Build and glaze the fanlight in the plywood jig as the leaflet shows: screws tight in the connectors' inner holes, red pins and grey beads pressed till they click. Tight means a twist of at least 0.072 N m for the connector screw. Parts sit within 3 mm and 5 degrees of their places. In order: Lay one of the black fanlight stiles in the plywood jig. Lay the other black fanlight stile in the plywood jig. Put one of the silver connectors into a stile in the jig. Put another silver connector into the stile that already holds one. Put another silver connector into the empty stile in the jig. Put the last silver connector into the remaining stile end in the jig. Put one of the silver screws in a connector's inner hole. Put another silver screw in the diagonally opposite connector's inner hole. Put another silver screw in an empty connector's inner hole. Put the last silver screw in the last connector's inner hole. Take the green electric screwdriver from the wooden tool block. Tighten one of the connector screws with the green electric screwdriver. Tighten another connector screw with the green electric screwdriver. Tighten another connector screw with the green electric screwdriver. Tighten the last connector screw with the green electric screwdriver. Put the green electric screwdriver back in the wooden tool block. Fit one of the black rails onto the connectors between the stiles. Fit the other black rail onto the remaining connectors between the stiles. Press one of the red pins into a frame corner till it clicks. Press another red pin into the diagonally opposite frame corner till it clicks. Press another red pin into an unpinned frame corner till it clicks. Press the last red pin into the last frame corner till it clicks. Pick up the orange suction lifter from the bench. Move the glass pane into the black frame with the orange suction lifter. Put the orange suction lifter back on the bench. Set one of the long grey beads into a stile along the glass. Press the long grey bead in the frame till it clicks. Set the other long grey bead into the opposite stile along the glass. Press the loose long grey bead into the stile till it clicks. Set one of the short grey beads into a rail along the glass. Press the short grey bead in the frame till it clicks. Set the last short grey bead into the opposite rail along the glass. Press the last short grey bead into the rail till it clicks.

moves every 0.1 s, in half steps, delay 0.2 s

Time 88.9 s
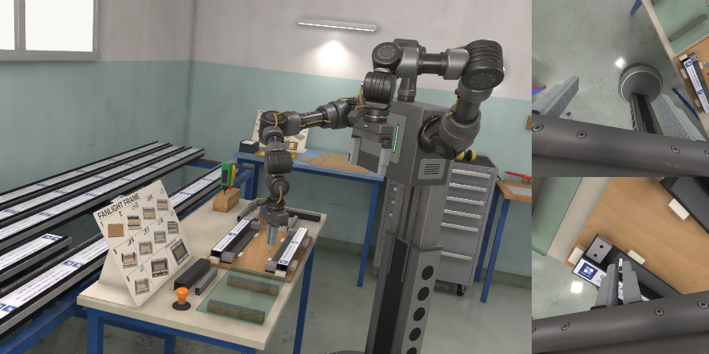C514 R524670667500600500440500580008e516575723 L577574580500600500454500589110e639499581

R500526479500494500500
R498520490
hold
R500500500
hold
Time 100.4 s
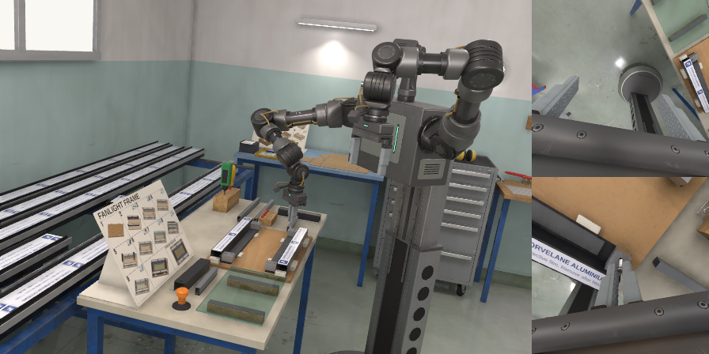C514 R546675748500600500449500586008e508582789 L577574580500600500454500589110e639499581

R500512500
R500510500
R500512500
R500512500
R500512500
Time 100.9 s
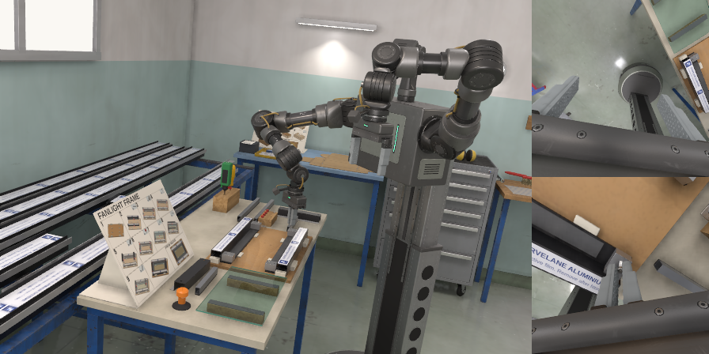C514 R546678748500600500449500586008e509584790 L577574581500600500454500589110e639499581

R500510500
R500510500
R500512500
R500512500
R502512501
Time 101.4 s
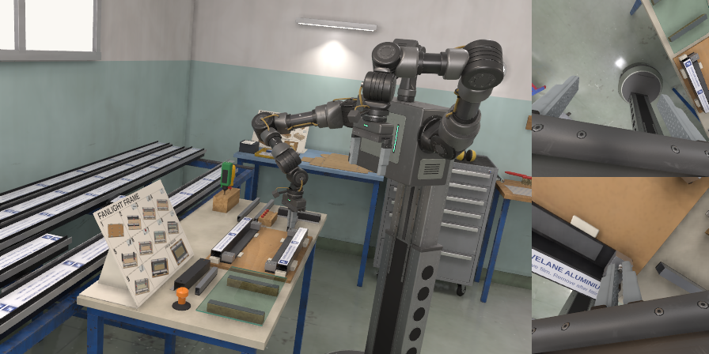C514 R546681747500600500449500586008e510586790 L577574581500600500454500589110e639499581

R500508500
R500500500
hold
hold
hold
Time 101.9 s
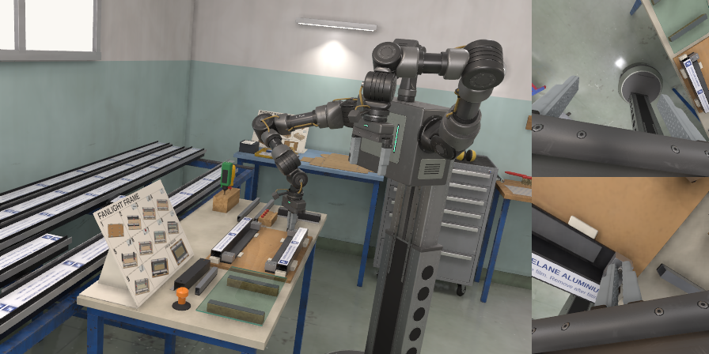C514 R546682748500600500449500586008e510587791 L577574581500600500454500589110e639499581

hold
hold
R500500500500500500510
R500500500500500500507
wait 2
R500494500
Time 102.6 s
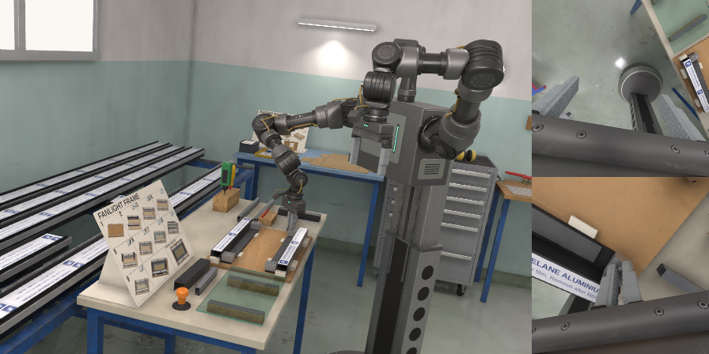C514 R546682748500600500449500586013e510587791 L577574581500600500454500589110e639499581

R500476500
R500460503500502500500
R498462509500506500500
R496474520500514500504
R487490547500530500500
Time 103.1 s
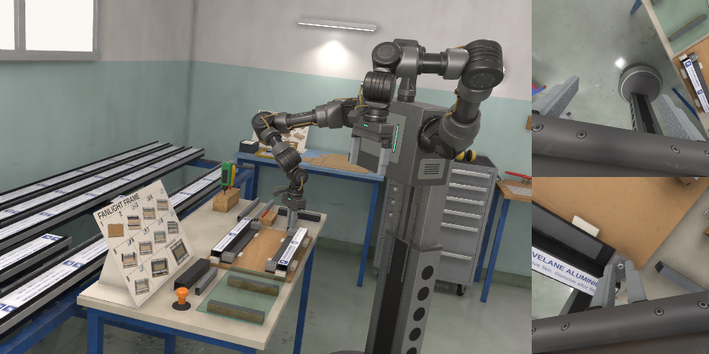C514 R546678748500600500450500586015e509585791 L577574581500600500454500589110e639499581

R481500573500548500500
R473506598500562500500
R471506609500572500500
R469506615500576500500
R469506612500576500500
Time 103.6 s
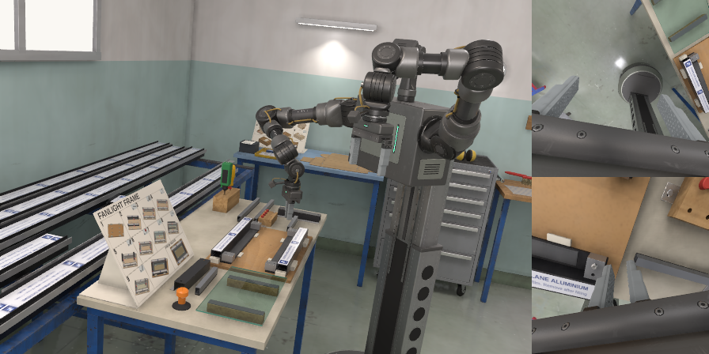C514 R542675761500600500479500598019e515580810 L577574580500600500454500589110e639499581

R469506612500574500500
R469506609500574500500
R472504599500568500500
R476506584500556500500
R483512561499540502500
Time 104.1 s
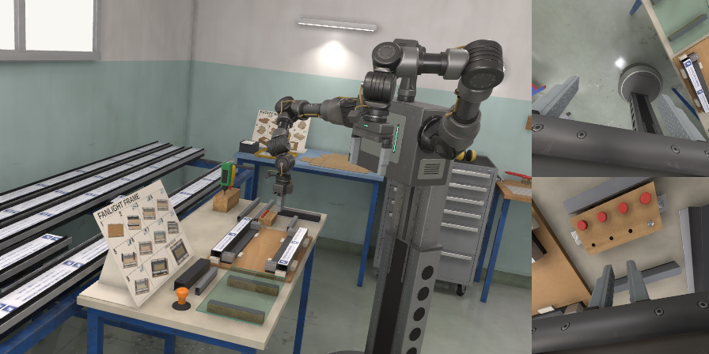C514 R534677789500600500544500590019e536570840 L577574581500600500454500589110e639499581

R489514538500524500500
R496510517500512500500
R497504503
hold
hold
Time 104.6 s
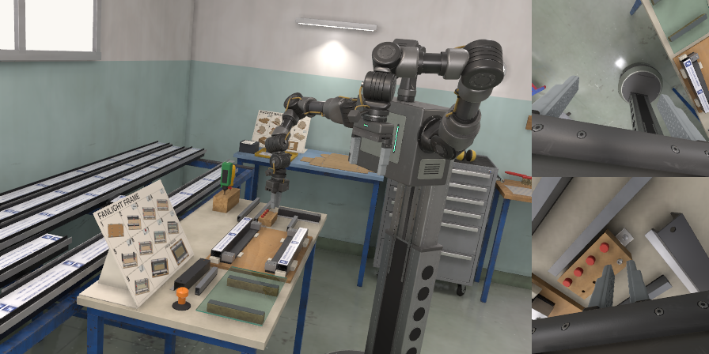C514 R530680804500600499570500571019e545567846 L577574581500600500454500589110e639499581

R500502500
R500514500
R501528498
R501530498
R500524500
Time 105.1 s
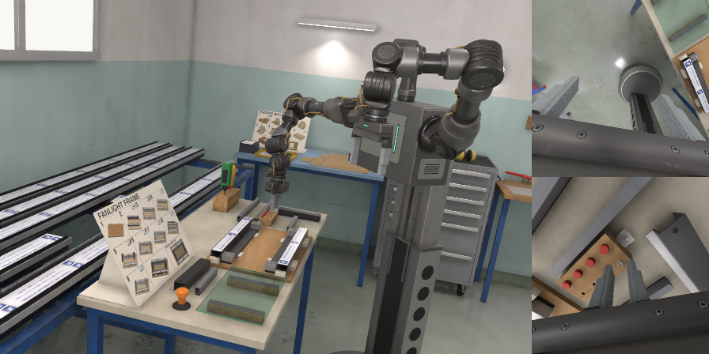C514 R530682804500600499570500571019e544567846 L577574581500600500454500589110e639499581

R500514500502500501500
hold
R500502500500500500481
hold
hold
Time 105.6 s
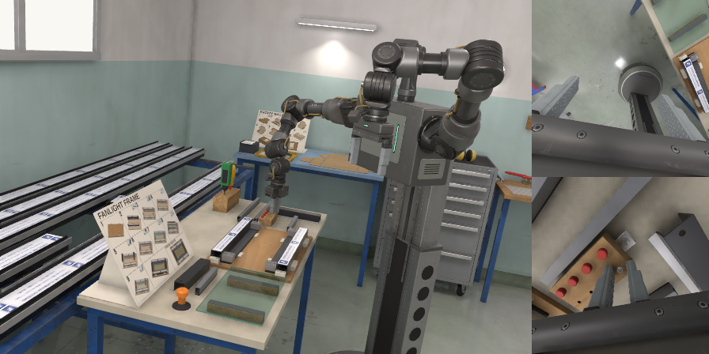C514 R530686804500600500570500571019e542570844 L577574581500600500454500589110e639499581

hold
hold
hold
R500474500
R500448497
R496432489500498500500
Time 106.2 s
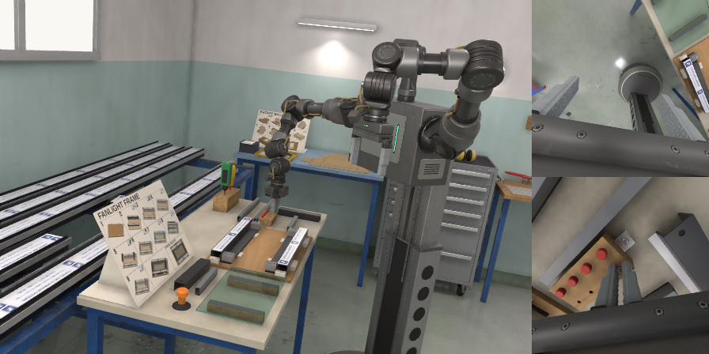C514 R530685804500600500570500571008e542570844 L577574581500600500454500589110e639499581

R492438472500492500500
R482456441500484500500
R474476410501476498500e427512447
R465486390501472498500e403516419
R460488383501470498500
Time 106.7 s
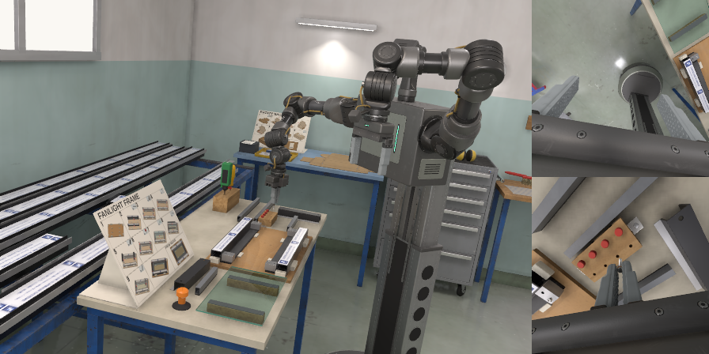C514 R528672795499600499564501576008e543566846 L578574581500600500454500589110e639499581

R462490380500468500500
R467488381500470500500
R471490395500474500500
R475492411500476500500
R478498430499480502500
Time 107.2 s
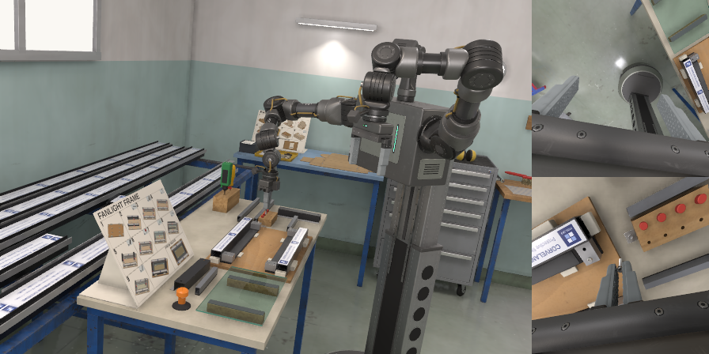C514 R519669766500600500542500591008e521570822 L577574581500600500454500589110e639499581

R480500436499484502500
R476500423500480500500
R468500401500474500500
R464502384500470500500e464502384
R464502381499470502500e471498382
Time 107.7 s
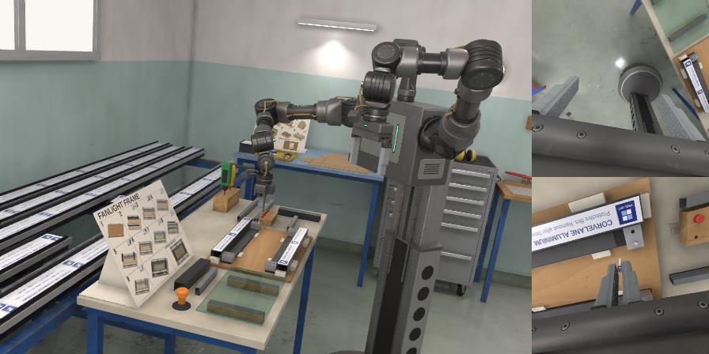C514 R513668746500600500525500597008e510572803 L577574581500600500454500589110e639499581

R464500381499470502500
R464500381499470502500
R464500381499468502500
R464500381499468502500
R464500381500470500500
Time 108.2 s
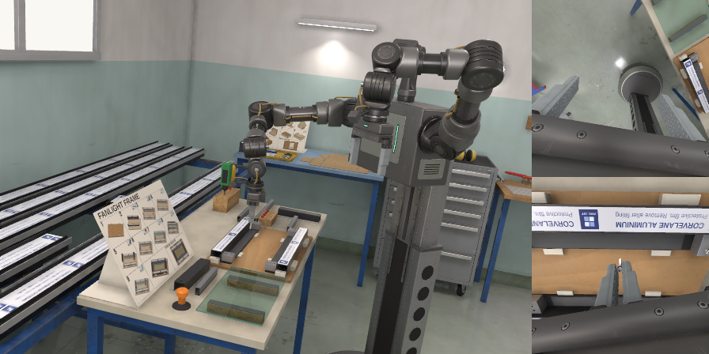C514 R504669716500600500498500600008e504572773 L577574580500600500454500589110e639499581

R462502380500470500500
R464502381500468503500
R464502384500470503500
R468506398499474502500
R473512417499478502500
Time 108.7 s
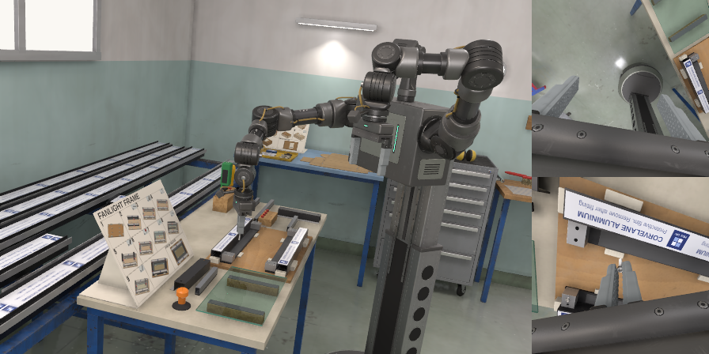C514 R495669685501600500471500596008e508573741 L577574580500600500454500589110e639499581

R482522446499484502500
R489526470
R495520491
R498508499499498502500
hold
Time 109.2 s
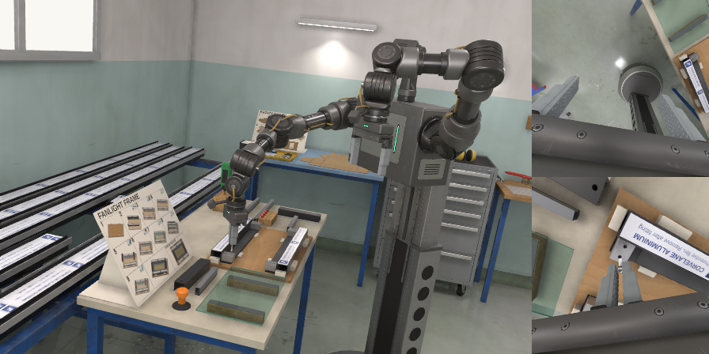C514 R490674669500600500458500591008e520577716 L577574580500600500454500589110e639499581

R499500502500500500500
hold
hold
hold
hold
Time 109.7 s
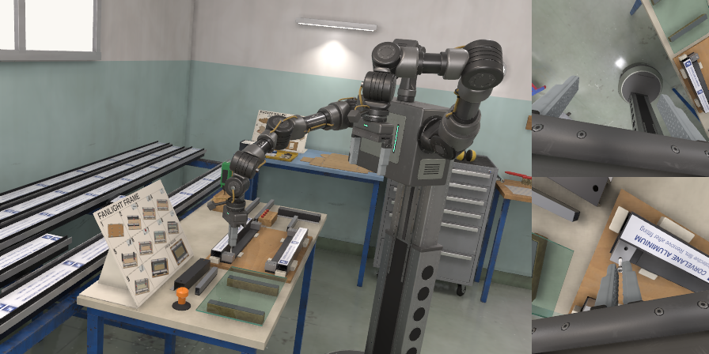C514 R490674669500600499457501590008e521578715 L577574581500600500454500589110e639499581

R502500501
R502504501
R502508501502500501500
R502512501
R501512498
R501512498
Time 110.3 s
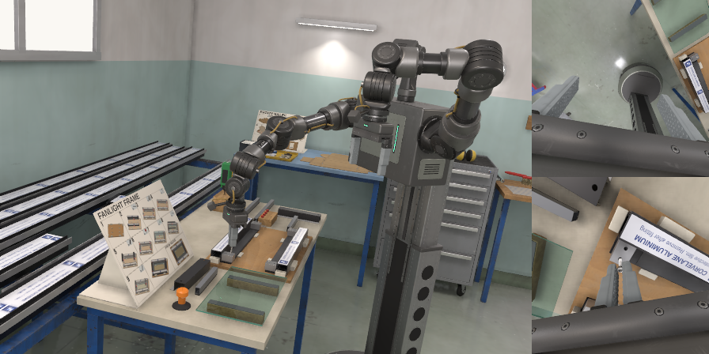C514 R490675669500600500457500590008e521579715 L577574581500600500454500589110e639499581

R500500500
hold
hold
hold
hold
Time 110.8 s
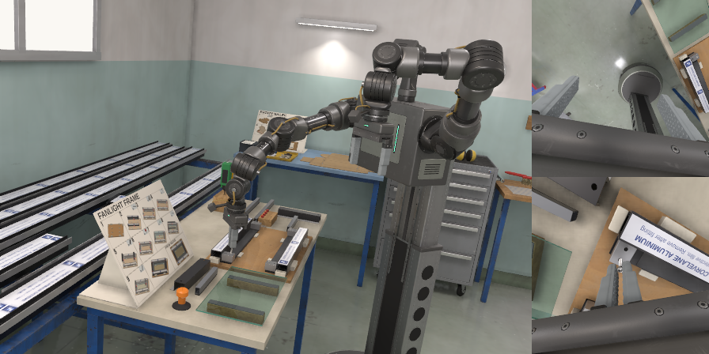C514 R490676669499600500457500590008e522579714 L577574581500600500454500589110e639499581

hold
R503488500
R500476500
R500478500
hold
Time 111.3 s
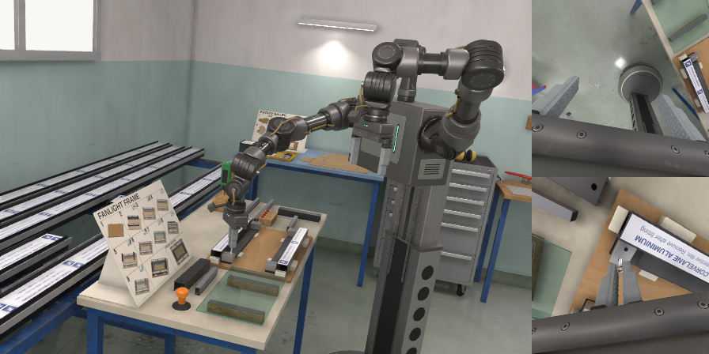C514 R490675669499600500457500590008e522579715 L577574581500600500454500589110e639499581

hold
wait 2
R500502500498500499500
R502506501
R502508501
R500510500
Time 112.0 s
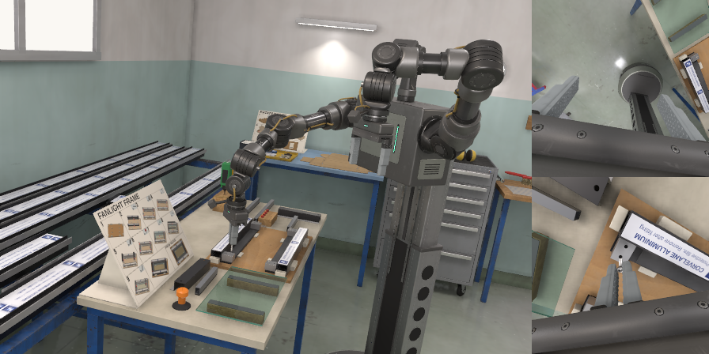C514 R490673669500600500457500590008e520577716 L577574580500600500454500589110e639499581

R500512500
R500512500
R500512500
R500512500
R503514500
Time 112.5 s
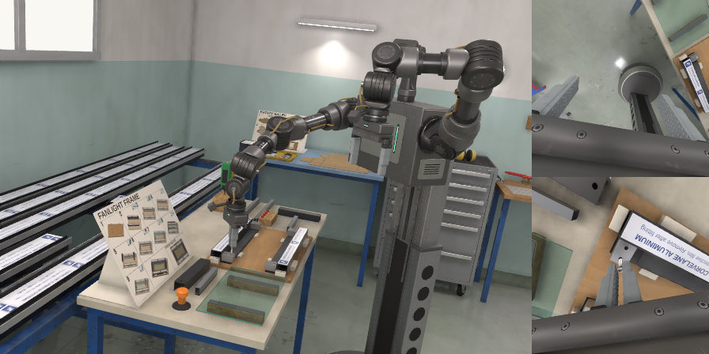C514 R490675669500600499457501590008e521579715 L577574580500600500454500589110e639499581

R500512500
R500512500
R500512500
R500512500
R500512500
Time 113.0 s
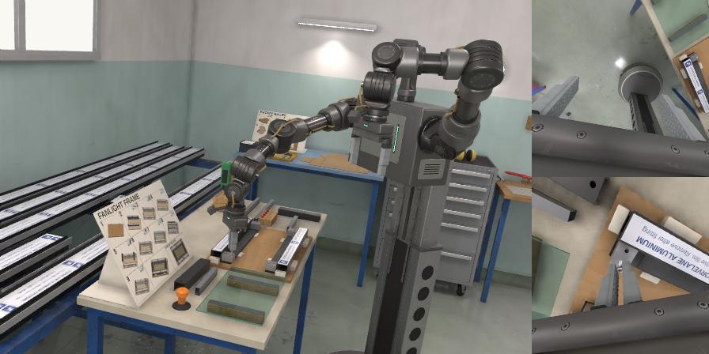C514 R490679669500600499457501590008e523582714 L577574581500600500454500589110e639499581

R502512501
R500512500
R500512500
R500510500
R500500500
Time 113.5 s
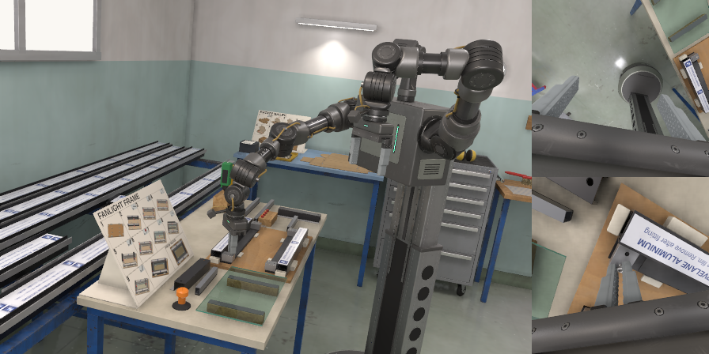C514 R490682669500600499457501590008e525584712 L577574581500600500454500589110e639499581

hold
hold
hold
hold
hold
